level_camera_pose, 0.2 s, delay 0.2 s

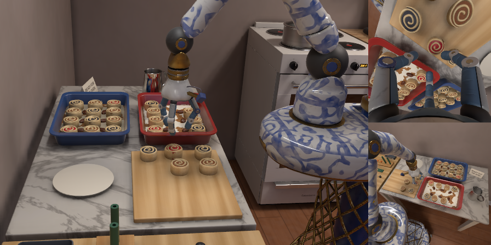R 3 528 1134, 0 100 1, -96 1 -28, 54, tips 0 -35 146, 30 18 146, -31 17 146. Base. Camera 631, 2 41 91, 100 -5 0
R501632533500600501404501472054t500500500i500500500m500500500 B500500500

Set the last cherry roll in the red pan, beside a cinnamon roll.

R499636527501600500408501462054m500501500
